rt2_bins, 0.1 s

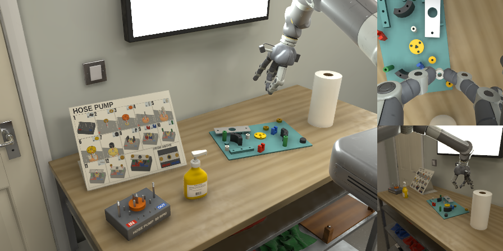R 748 -144 1016, 10 26 -96, 94 -33 1, 9, tips 0 -18 175, 30 99 175, 0 14 178, -30 97 175. Base. Camera -307 716 1535, 80 -38 -46, -44 -90 -1

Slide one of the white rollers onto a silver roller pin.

0 120 145 133 128 128 129 255 128 128 128 128 128 128 128 128 128 128 128 128 128 128 128
